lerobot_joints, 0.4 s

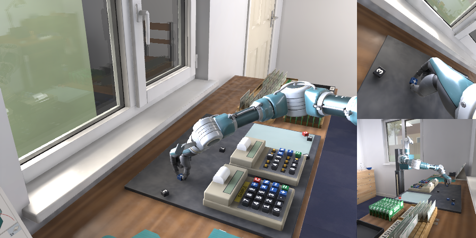R joints 80 35 -94 86 45 -70 80, 661 -128 782, 0 0 -100, 95 -31 0, 8, tips 15 29 124, 16 60 125, 6 44 74, -10 40 65, -22 40 59. Torso joints 592. Base. Camera 224 684 1413, 43 -80 -42, -88 -47 -1
{"j1.pos": 79.8, "j2.pos": 34.9, "j3.pos": -94.2, "j4.pos": 86.1, "j5.pos": 44.6, "j6.pos": -69.9, "j7.pos": 80.5, "grip.pos": 8, "thumb_x.pos": 14.7, "thumb_y.pos": 29.0, "thumb_z.pos": 124.4, "index_x.pos": 15.6, "index_y.pos": 60.0, "index_z.pos": 125.3, "middle_x.pos": 6.2, "middle_y.pos": 44.1, "middle_z.pos": 73.6, "ring_x.pos": -9.9, "ring_y.pos": 40.0, "ring_z.pos": 65.3, "little_x.pos": -21.7, "little_y.pos": 39.5, "little_z.pos": 59.1, "t1.pos": 591.8, "forward.pos": 0.0, "left.pos": 0.0, "turn_left.pos": 0.0}

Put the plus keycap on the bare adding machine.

{"j1.pos": 80.0, "j2.pos": 35.0, "j3.pos": -94.0, "j4.pos": 86.4, "j5.pos": 44.7, "j6.pos": -70.3, "j7.pos": 80.5, "grip.pos": 0, "thumb_x.pos": 16.7, "thumb_y.pos": 44.6, "thumb_z.pos": 119.6, "index_x.pos": 17.6, "index_y.pos": 45.6, "index_z.pos": 121.3, "middle_x.pos": 6.3, "middle_y.pos": 44.2, "middle_z.pos": 68.4, "ring_x.pos": -9.9, "ring_y.pos": 39.9, "ring_z.pos": 61.1, "little_x.pos": -20.6, "little_y.pos": 40.5, "little_z.pos": 55.8, "t1.pos": 591.8, "forward.pos": 0.0, "left.pos": 0.0, "turn_left.pos": 0.0}
